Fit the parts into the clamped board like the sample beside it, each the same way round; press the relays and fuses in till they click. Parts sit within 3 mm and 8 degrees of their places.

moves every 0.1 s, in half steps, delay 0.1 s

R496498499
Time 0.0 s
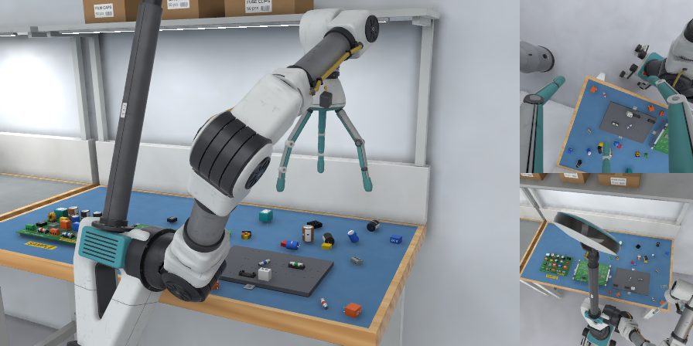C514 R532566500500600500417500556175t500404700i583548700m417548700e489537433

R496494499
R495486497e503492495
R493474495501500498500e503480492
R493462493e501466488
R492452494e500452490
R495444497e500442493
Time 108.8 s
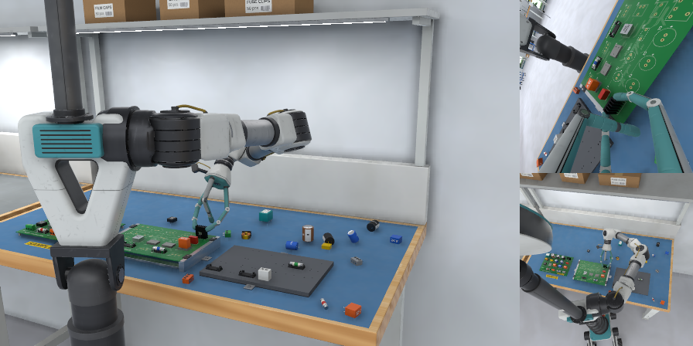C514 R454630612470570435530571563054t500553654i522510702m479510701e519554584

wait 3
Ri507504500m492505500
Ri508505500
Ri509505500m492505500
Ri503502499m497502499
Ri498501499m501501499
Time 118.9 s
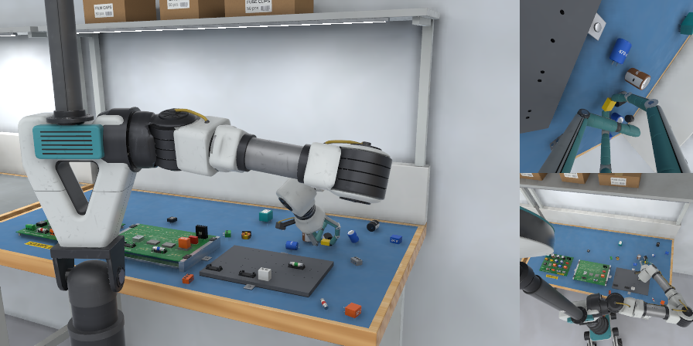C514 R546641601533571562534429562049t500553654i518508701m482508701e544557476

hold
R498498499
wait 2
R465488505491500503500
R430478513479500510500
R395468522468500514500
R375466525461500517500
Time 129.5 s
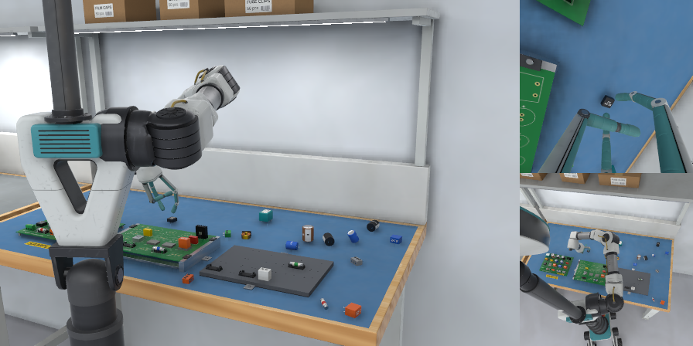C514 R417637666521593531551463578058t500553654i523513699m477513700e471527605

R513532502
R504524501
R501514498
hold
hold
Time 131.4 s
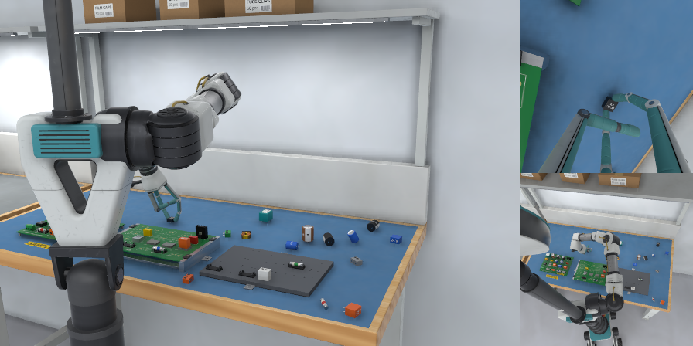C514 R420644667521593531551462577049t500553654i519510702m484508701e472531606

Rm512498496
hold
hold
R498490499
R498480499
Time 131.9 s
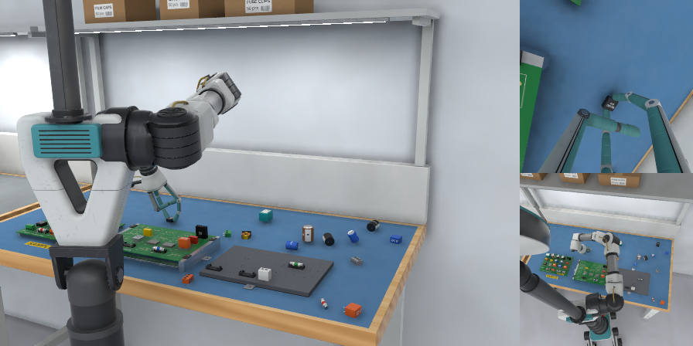C514 R420644667521593531551462577048t500553654i520509702m486507700e472531606

R498468499
R497462498
R497470498
hold
hold
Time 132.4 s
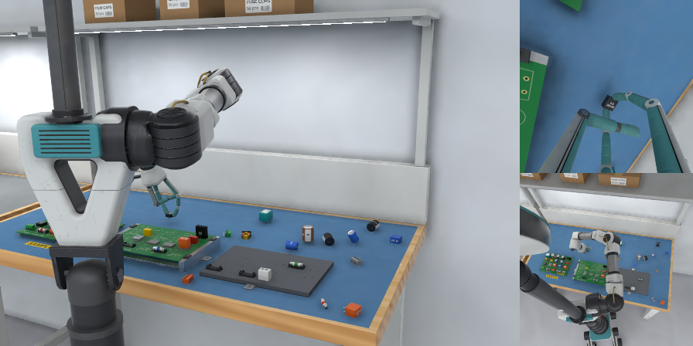C514 R420639667521593531551462577048t500553654i520509702m487507700e473528605

hold
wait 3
R498470499
R498440499
R498418499
R498414496
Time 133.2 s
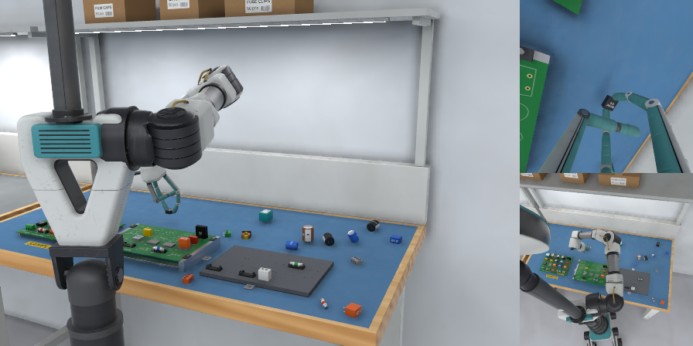C514 R420635667521593531551462578048t500553654i520509702m487507700e473526605

R497424498
R497436498
R498458499
hold
hold
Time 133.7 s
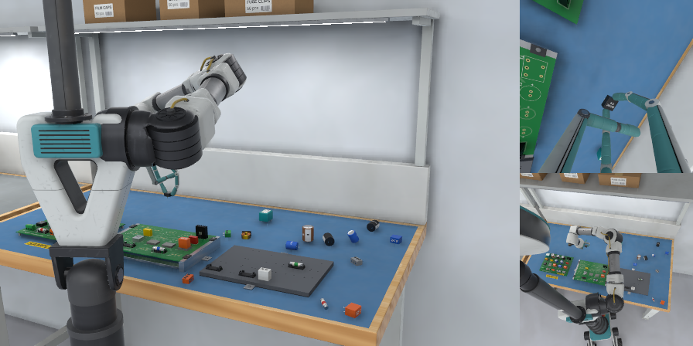C514 R420620667521593531551462577048t500553654i520509702m487507700e476518602

hold
hold
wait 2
B504498500
B514494500
B526489500
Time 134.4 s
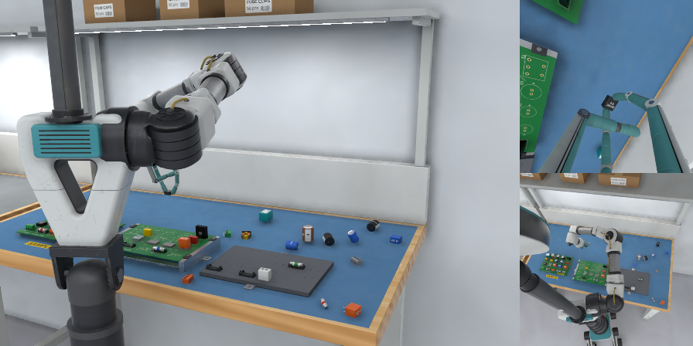C514 R420619668521593531551462577048t500553654i520509702m487507700e476518603

B530487499
B523489499
hold
R494490488
hold
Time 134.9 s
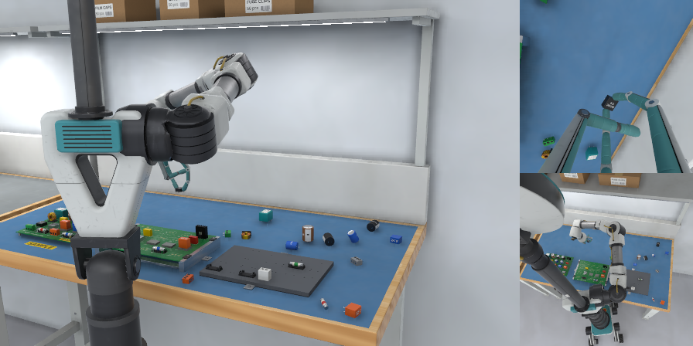C514 R428620679521593531551463577048t500553654i520509702m487507700e483518613

hold
hold
hold
R504496498502500501500
hold
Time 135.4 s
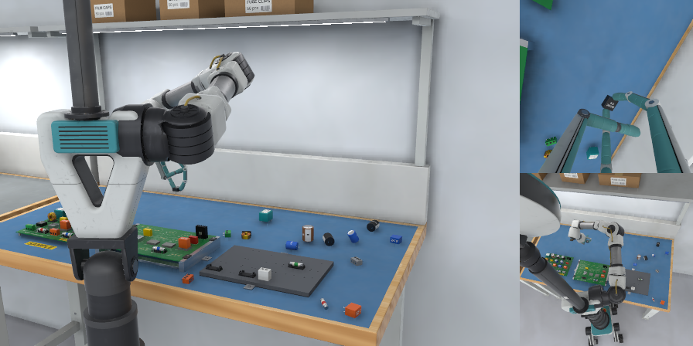C514 R426619678521593531551462577048t500553654i520509702m487507700e481518613

hold
R497498498
hold
hold
hold
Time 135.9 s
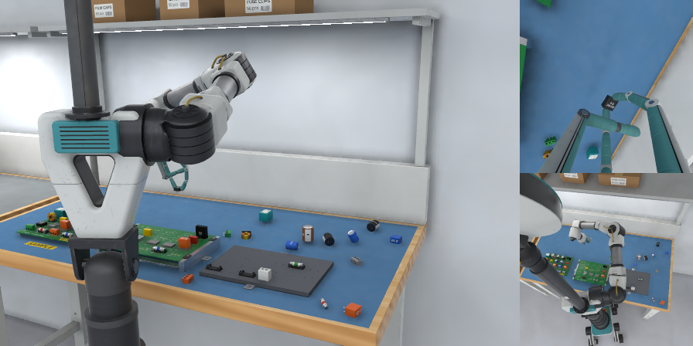C514 R427619678521593532551462577048t500553654i520509702m487507700e482518613

R490492476496484499500
R482490456490468500500
R472490432484448501500
R468498420483438503500
R466504413483432503500
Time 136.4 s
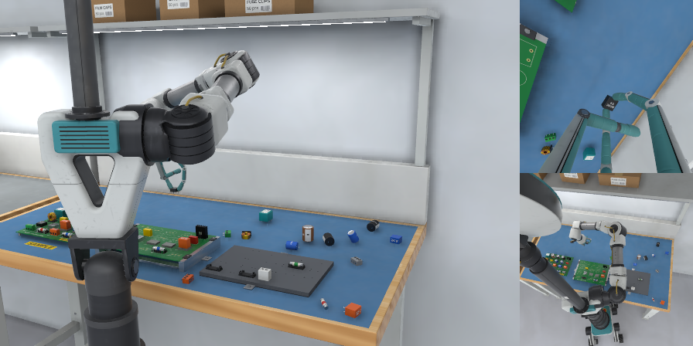C514 R424619672516594530539466586048t500553654i520509702m487507700e485517612

R465512410485430504500
R463514409487428505500
R463516409489428505500e545514488
R463516409493426507500
R462516411494426508500
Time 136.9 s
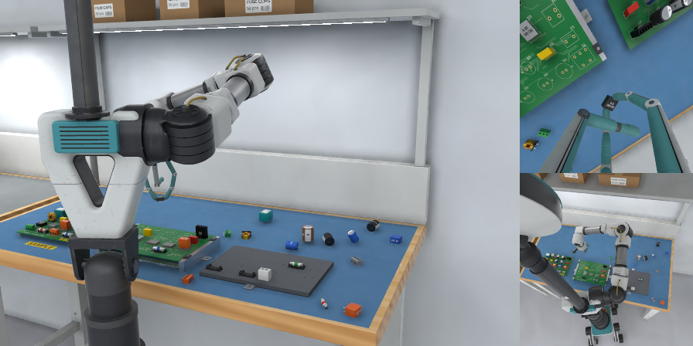C514 R416621654499597524492476597048t500553654i520509702m487507700e495519609

R462516411496426509500
R464518412500428510500
R463518413502428511500
R461518412506428512500e530528492
R462518415508428513500
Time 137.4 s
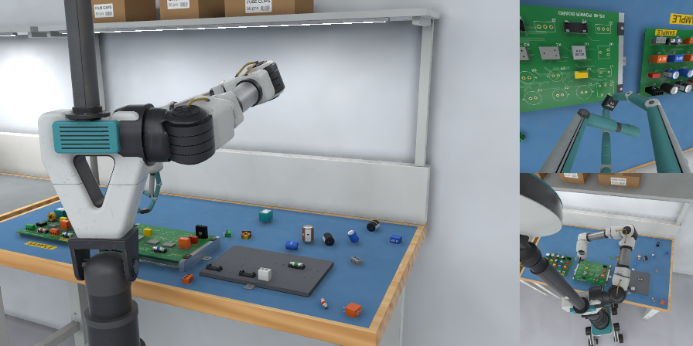C514 R407625635481597518445475579048t500553654i520509702m487507700e503524607

R463520416510432514500
R465522427509440511500
R472524439509450511500
R480530459507466507500
R489536478
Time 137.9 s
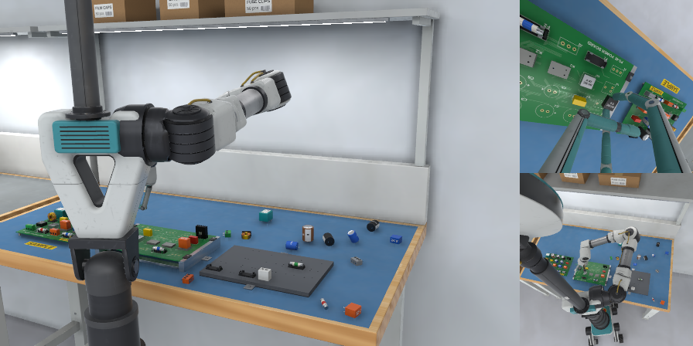C514 R399630618466593512417464544048t500553654i520509702m487507700e507531607

R494528491
R496516495500498500500
hold
hold
R498498499
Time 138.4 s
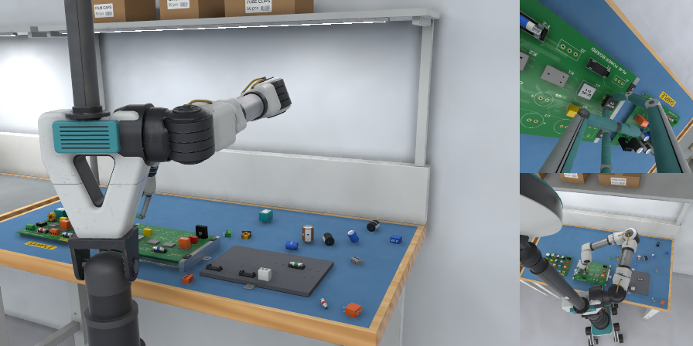C514 R398635615463592510415462536048t500553654i520509702m487507700e507535607

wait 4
R496498499
R494498498498498499500
R494500498
R494502498
R496504499
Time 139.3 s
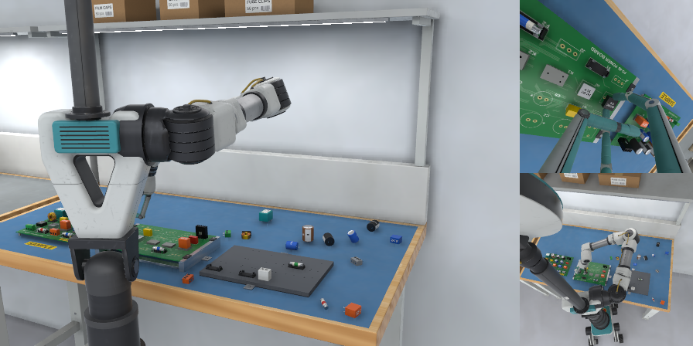C514 R397635616463593509415463536048t500553654i520509702m487507700e506535608

R496504499
R496504499
R496504499
R496504499
R498504499
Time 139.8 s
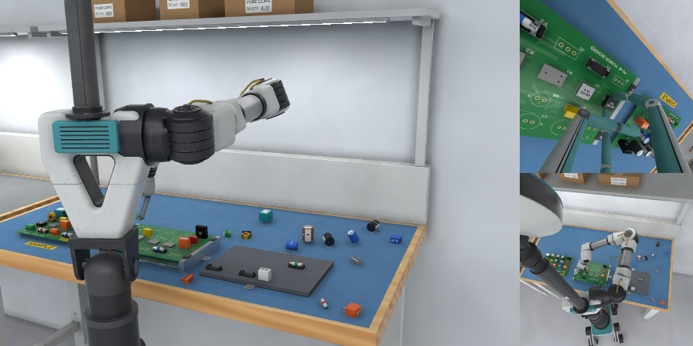C514 R397636616464593509414463536048t500553654i520509702m487507700e506536608

hold
R498502499
hold
hold
hold
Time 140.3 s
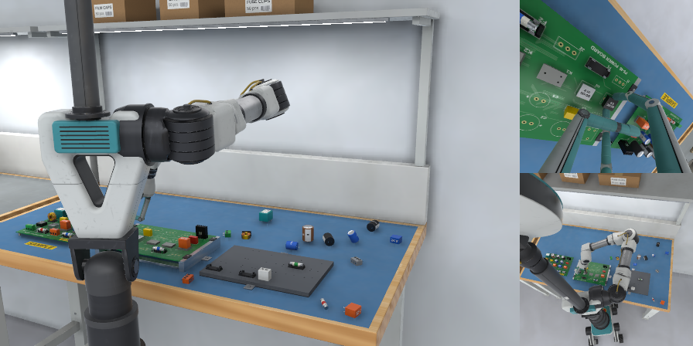C514 R397637616463593509414463536048t500553654i521509702m487507700e505536608

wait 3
R498502499
hold
R498504499
R497504498
hold
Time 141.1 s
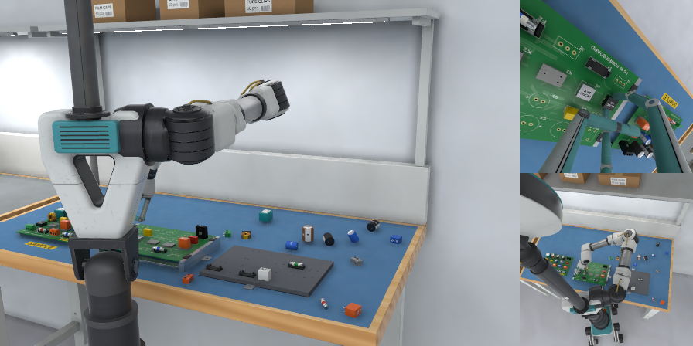C514 R397637616463593509414463536048t500553654i521509702m487507700e505537608

hold
hold
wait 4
Ri501507498m495503499
Ri500509498m496502498
Ri500509498
